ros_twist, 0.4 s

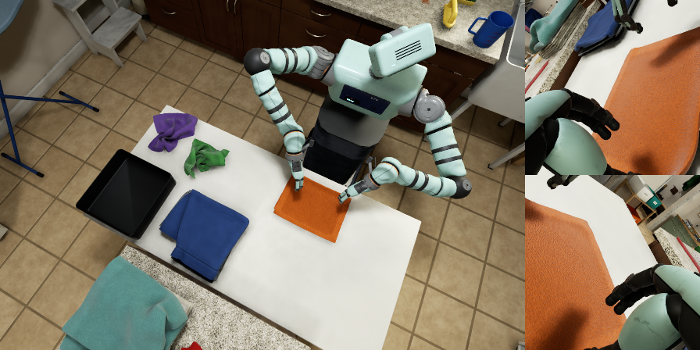R 523 -107 891, 8 2 -100, 82 57 8, 48, tips 13 9 104, 18 70 105, 4 70 105. L 492 102 893, 6 -3 -100, -81 58 -7, 48, tips 13 -9 105, 18 -70 105, 4 -70 105. Base. Camera 972 -49 2014, -34 -16 -93, -45 89 1

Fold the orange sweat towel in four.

right_twist: {linear: {x: 0.085, y: 0.064, z: -0.006}, angular: {x: -0.05, y: -0.01, z: 0.66}}
right_gripper: {position: 0.048}
right_thumb: {thumb_x: 0.000, thumb_y: 0.000, thumb_z: 0.000}
right_index: {index_x: 0.000, index_y: 0.000, index_z: 0.000}
right_middle: {middle_x: 0.000, middle_y: 0.000, middle_z: 0.000}
left_twist: {linear: {x: -0.006, y: -0.057, z: -0.007}, angular: {x: 0.04, y: 0.02, z: -0.65}}
left_gripper: {position: 0.048}
left_thumb: {thumb_x: 0.000, thumb_y: 0.000, thumb_z: 0.000}
left_index: {index_x: 0.000, index_y: 0.000, index_z: 0.000}
left_middle: {middle_x: 0.000, middle_y: 0.000, middle_z: 0.000}
cmd_vel: {linear: {x: 0.000, y: 0.000}, angular: {z: 0.000}}
